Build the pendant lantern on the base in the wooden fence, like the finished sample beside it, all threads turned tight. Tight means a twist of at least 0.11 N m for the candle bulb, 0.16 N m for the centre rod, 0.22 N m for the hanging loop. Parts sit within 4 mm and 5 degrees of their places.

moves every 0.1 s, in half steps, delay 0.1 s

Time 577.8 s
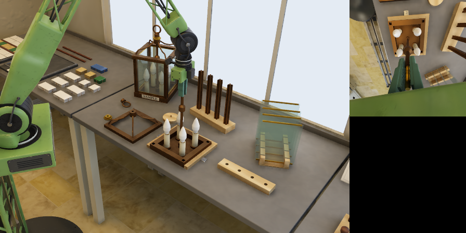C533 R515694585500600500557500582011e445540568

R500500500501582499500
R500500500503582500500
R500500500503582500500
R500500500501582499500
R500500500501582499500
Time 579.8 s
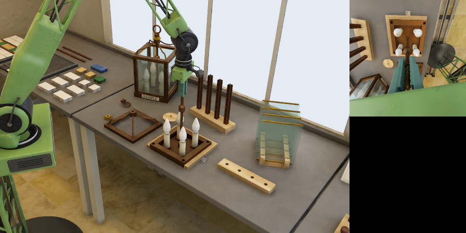C533 R515694585500600500450500413011e445540568

R500500500501584499500
R500500500500584500500
R500500500500582500500
R500500500501582499500
R500500500501582499500
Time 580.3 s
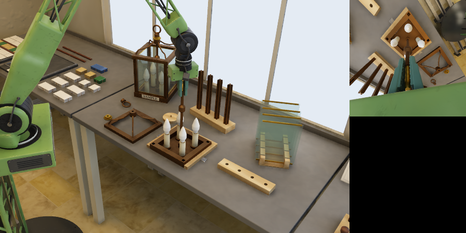C533 R515694585500600500404500473011e445540568

R500500500500582500500
R500500500500582500500
R500500500501582499500
R500500500501582499500
R500500500500582500500
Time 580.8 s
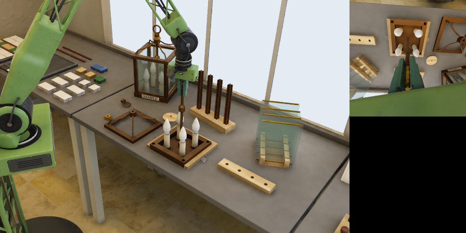C533 R515694585500600500412500547011e445540568

R500500500501582499500
R500500500501572499510
R500500500500542500500
hold
hold
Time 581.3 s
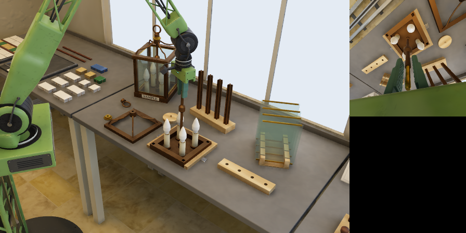C533 R515694585500600500451500587021e445540568

hold
hold
R500500500500466500500
R500500500500432500500
R500500500500418500500
R500500500500418500500
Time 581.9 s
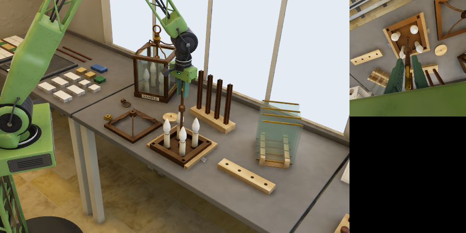C533 R515694585500600500426500567021e445540568

R500500500500418500500
R500500500500418500500
R500500500500418500500
R500500500500418500500
R500500500500418500500
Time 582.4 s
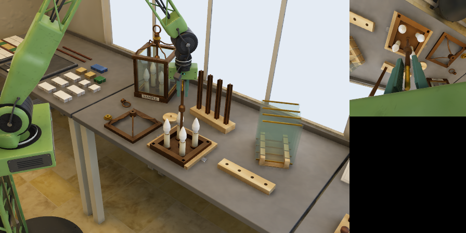C533 R515694585500600500400500497021e445540568

R500500500500418500500
R500500500500418500500
R500500500500418500500
R500500500500418500500
R500500500500418500500
